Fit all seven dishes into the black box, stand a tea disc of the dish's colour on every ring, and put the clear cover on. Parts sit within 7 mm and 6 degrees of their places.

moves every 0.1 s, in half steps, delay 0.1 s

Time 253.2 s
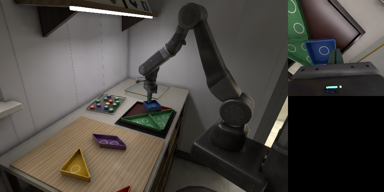C525 R515622489500600500462500592003e552494441

R499506498
R501508497
R502508499
R502508499498498501500
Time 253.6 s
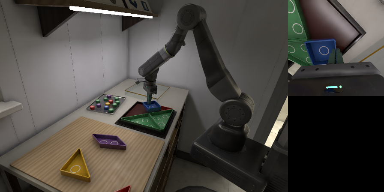C525 R515624489500600500462500592003e551495442

R502508499
R502508499
R503508497
R503508497
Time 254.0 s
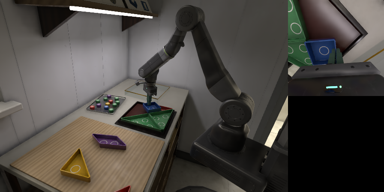C525 R515627489500600499461501592003e550496443

R504508499
R506508498
R506506498
R505506496
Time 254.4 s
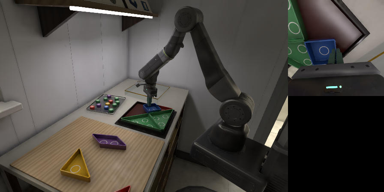C525 R516629489500600499461501592003e549497444

R503508497
R502508499
R502506499
hold
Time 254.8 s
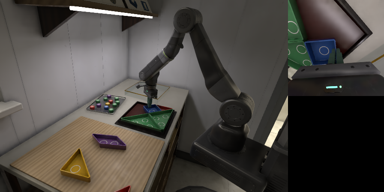C525 R516631489500600499461501592003e548498444

hold
R502500499500500500513
hold
hold
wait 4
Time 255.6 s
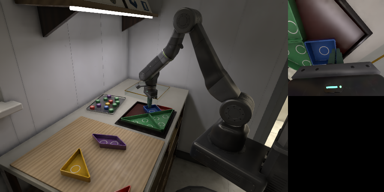C525 R516631489500600499461501592003e548498444

hold
hold
hold
R501484497
R501460497
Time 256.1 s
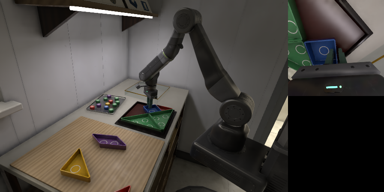C525 R516630489500600499461501592016e548497444

R496438482
R491426455
R484436423
R480464399500498500500
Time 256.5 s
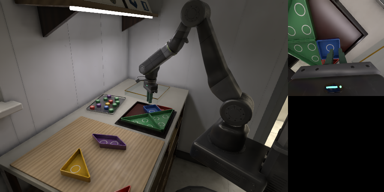C525 R514616479500600500461500592016e555488433

R475486386
R474496382500498500500
R474498382
R476498383498498501500
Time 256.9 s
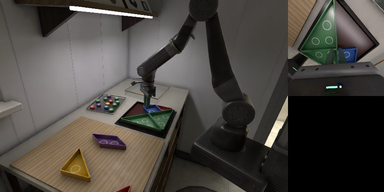C525 R509615454500600500460500591016e556484419

R476498383
R474500384498498501500
R474498382
R476498381498498501500
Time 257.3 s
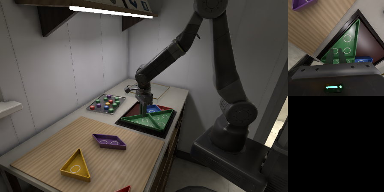C525 R503614428500600500458500591016e556483406

R476500383
R474500384498498501500
R472500383
R474500382500498500500
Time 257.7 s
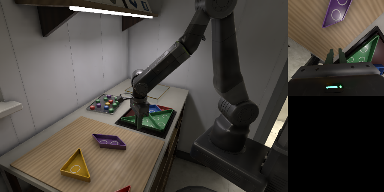C525 R498614403500600500457500590016e555483394

R474498384500496500500
R474498384
R474500384498498501500
R474500384
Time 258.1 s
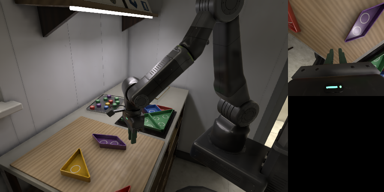C525 R492614377500600501455500589016e553486382

R474500384498498501500
R472498385
R475500386498498501500
R476506390
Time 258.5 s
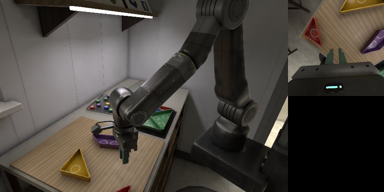C525 R487614354500600500454500589016e551489373

R481514409
R488524441
R494524470
R497518491
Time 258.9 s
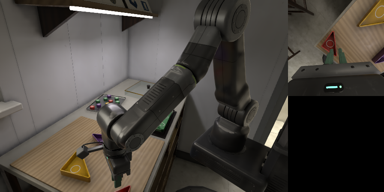C525 R484619336500600500454500589016e547497361

R500510500
R501506504
R501502502500498500500
R501500502
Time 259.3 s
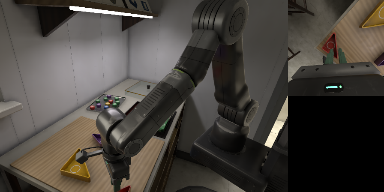C525 R484621336500600500453500588016e546498360

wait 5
R501500502
hold
hold
R501498502
hold
R501502502
R499522503
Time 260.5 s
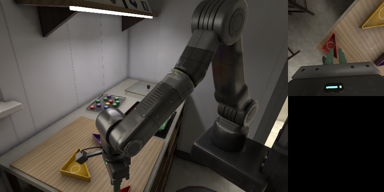C525 R483621336500600500453500588016e546498360

R497542503500498500500
R499544503
R501534502
R503518501
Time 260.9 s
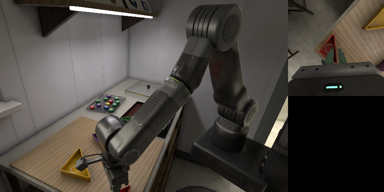C525 R483629337500600500452500588016e542502358

hold
hold
hold
R501498502500500500484
hold
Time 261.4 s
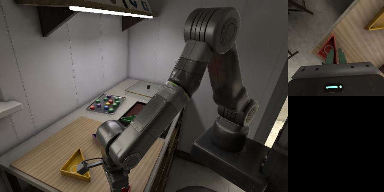C525 R483630337500600500452500588016e541503357

hold
hold
hold
hold
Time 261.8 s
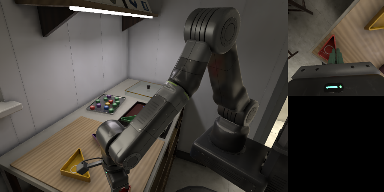C525 R483630337500600500452500588003e541503357

R501484502
R501458502
R504436518500498500500
R507426551500494500500
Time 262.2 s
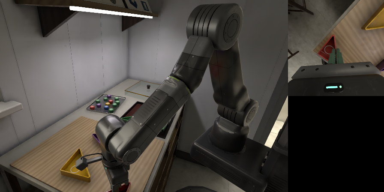C525 R483625337500600500452500588003e543501359

R513440585500490500500
R515468609500484500500
R517488621500482500500
R516496624500482500500
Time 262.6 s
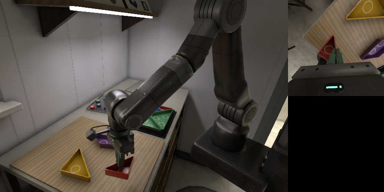C525 R485615357500600500444500583003e549491370

R518498625500482500500
R518500625500480500500
R518500625502480499500
R518500625502482499500
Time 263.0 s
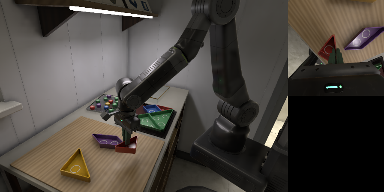C525 R489615387500600499431501573003e550487387

R518498623503482501500
R518498623503480501500
R518500625500480500500
R516500626500482500500
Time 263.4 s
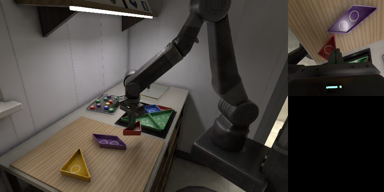C525 R492615414500600499422501562003e551485400

R516498626502482499500
R518498623502480499500
R518500623502480499500
R518500625503482501500
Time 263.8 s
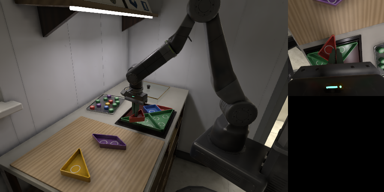C525 R495615441500600499413501550003e550487413

R518502623501482502500
R516506619500484500500
R513518599502488499500
R510528566502492499500
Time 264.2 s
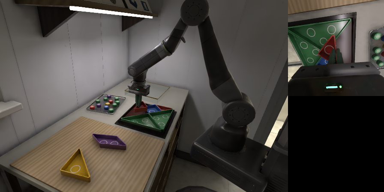C525 R499617467500600499408500540003e548491427

R506528534
R502520512
R500510500
R501506497
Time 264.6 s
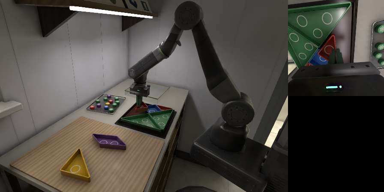C525 R499622471500600500408500538003e545494430

hold
hold
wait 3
R501498497
hold
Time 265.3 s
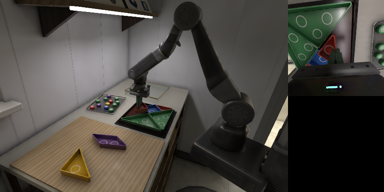C525 R499622471500600500408500538003e545494430

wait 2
R502500499
R501504497
R503506497
R504508499
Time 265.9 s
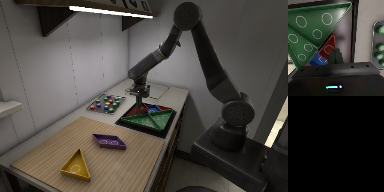C525 R499623470500600500408500538003e544494430

R502508499
R500508500
R502508499
R502508499
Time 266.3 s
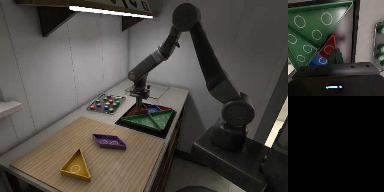C525 R499625470500600500408500538003e543495431

R504508499
R504508499499498498500
R504508499
R503508497500500500500
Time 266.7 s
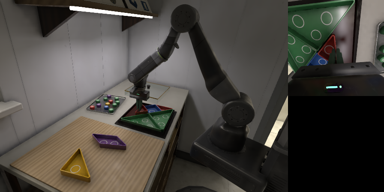C525 R499628470501600499407501537003e541497432

R505506496
R506506498
R504508499
R502508499
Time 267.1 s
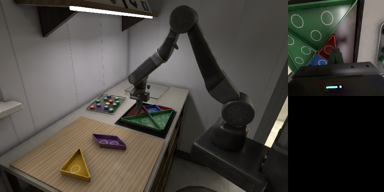C525 R500629470501600500407501538003e541497432

R502506499
hold
hold
R502500499500500500513
hold
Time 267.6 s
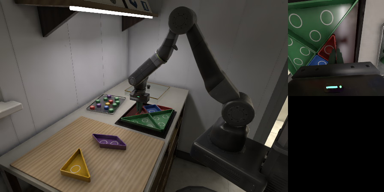C525 R500631470501600500407501538003e540498432

hold
hold
R502494499
R502474499
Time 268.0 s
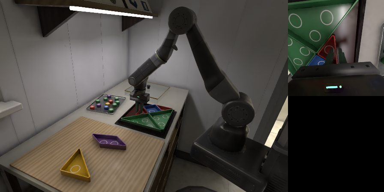C525 R500631470501600500407501538016e540498432

R501452496500504500500
R491434475500518500500
R477428453500534500500
R462448428500548500500
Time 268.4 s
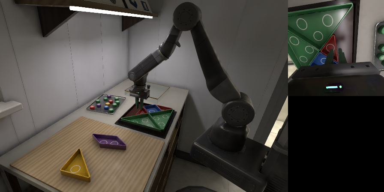C525 R499622468501600500410501543016e545493429

R452472411500554500500
R447488402500556500500
R448496400501558502500
R450500399501558502500
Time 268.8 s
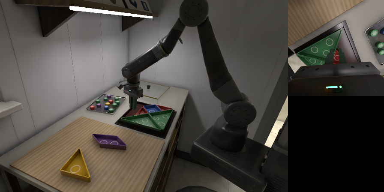C525 R487614447501600500437501578016e544490414

R450498399498558501500
R449498401498558501500
R449500403500558500500
R452504405500556500500
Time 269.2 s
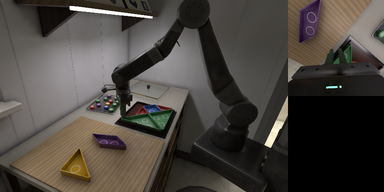C525 R476614425501600500476500597016e539493403

R454508412499548503500
R468518437499532503500
R483524464498516501500
R495522485498506501500
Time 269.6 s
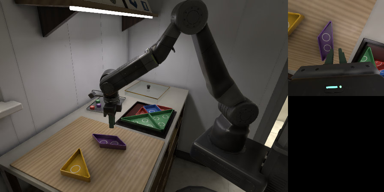C525 R467618408500600500506500600016e534497396

R499514498
R503508501
hold
hold
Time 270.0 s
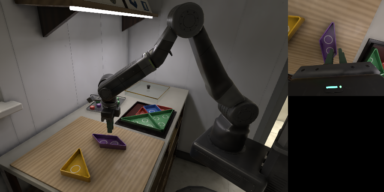C525 R467621407500600500508500600016e533498396

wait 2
R503518501
R502538499500502500500
R502540499
R502530499
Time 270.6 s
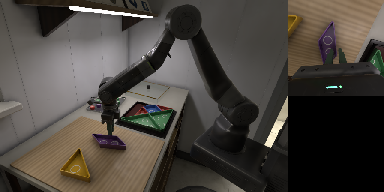C525 R467626407500600500508500600016e530501396

R503514501
hold
hold
hold
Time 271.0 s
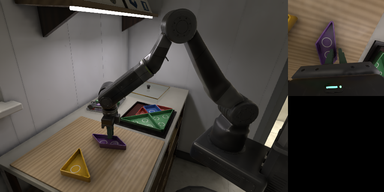C525 R467629407500600500508500600016e529502396

R502498499500500500484
hold
hold
hold
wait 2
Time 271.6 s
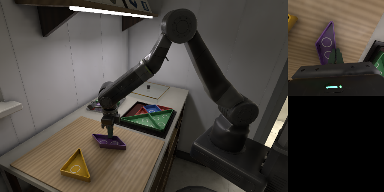C525 R467629407500600500508500600003e528502396

R504484501
R504460501
R506436517500490500500
R512424547501470502500
R521438579501452502500
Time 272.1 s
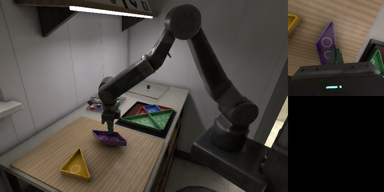C525 R467620410500600500502500600003e535496398

R527466601500440500500
R529488613499434498500
R530494617500432500500
R533496618501430502500
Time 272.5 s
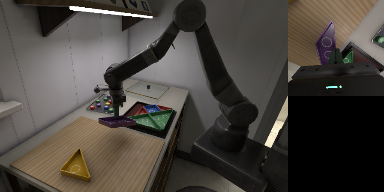C525 R473613432500600499457501590003e539494410

R533498618503430501500
R529502615502432499500
R528508611500436500500
R526516593500448500500
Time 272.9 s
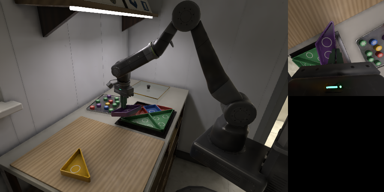C525 R478614458500600500418500557003e539496423

R519526561500466500500
R511528530502484499500
R506520511
R503510501
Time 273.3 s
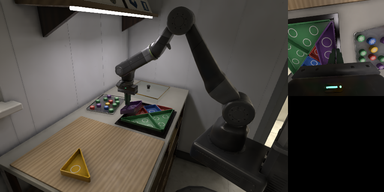C525 R482620470500600500408500538003e537499429

hold
R501500497
hold
hold
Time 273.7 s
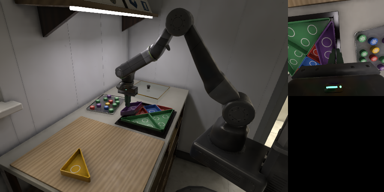C525 R481621470500600500408500539003e537500429

hold
R502500499
R502504499
R502508499
R504508499
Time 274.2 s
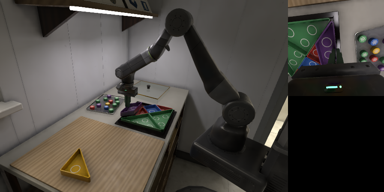C525 R481622470500600500408500539003e536500429

R504508499
R504506499498498501500
R504506499
R504506499500500500500
